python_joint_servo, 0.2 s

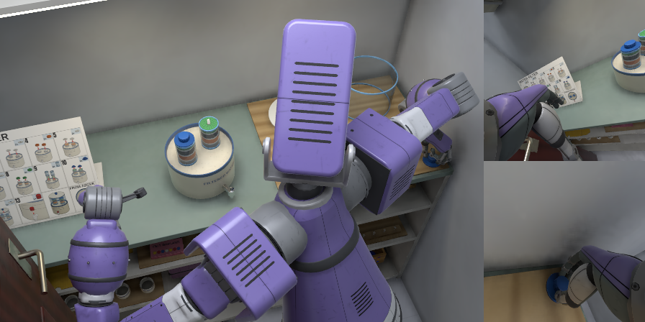R joints 106 95 -145 73 82 -66 148, 71 -676 29, 0 0 -100, -95 -32 0, 26, tips 15 28 124, 24 69 125, 6 68 125, -10 40 64. L joints 41 55 -8 131 52 -95 33, 427 266 280, 0 1 -100, -100 10 0, 96, tips 15 13 123, 21 -106 124, 4 -106 125, -13 -107 122. Torso joints 497. Base. Camera -299 445 1307, 48 -40 -78, -67 -74 -3
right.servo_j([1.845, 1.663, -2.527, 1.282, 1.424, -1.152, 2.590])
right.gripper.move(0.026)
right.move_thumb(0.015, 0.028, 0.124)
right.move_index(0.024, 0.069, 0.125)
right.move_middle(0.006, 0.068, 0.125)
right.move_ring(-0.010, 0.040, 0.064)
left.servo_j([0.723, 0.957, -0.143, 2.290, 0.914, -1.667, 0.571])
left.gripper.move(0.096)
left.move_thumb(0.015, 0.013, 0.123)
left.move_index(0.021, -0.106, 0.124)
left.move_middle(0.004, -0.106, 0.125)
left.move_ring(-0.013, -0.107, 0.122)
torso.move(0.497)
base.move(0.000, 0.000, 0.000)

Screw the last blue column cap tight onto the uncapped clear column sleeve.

right.gripper.move(0.010)
right.move_thumb(0.016, 0.041, 0.121)
right.move_index(0.023, 0.059, 0.123)
right.move_middle(0.006, 0.060, 0.123)
right.move_ring(-0.010, 0.040, 0.061)
